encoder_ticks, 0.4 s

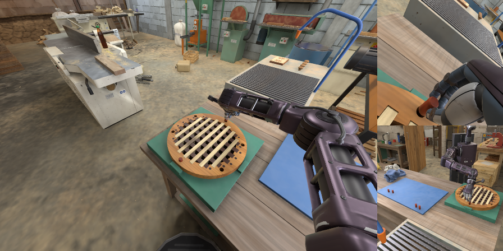R joints 89 32 -99 78 49 -78 100, 646 -190 99, 12 3 -99, 73 -68 7, 8, tips 13 28 105, 20 51 106, 5 46 104, -8 35 50, -18 34 45. Torso joints 592. Base. Camera 133 -1 536, 71 1 -70, 2 -100 0
3058,2415,922,2941,2605,1163,3182,8,13,28,105,20,51,106,5,46,104,-8,35,50,-18,34,45,592,0,0,2048

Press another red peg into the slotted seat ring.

3081,2409,869,2938,2630,1191,3205,0,14,32,104,19,46,104,5,46,104,-8,34,49,-18,34,45,591,0,0,2048
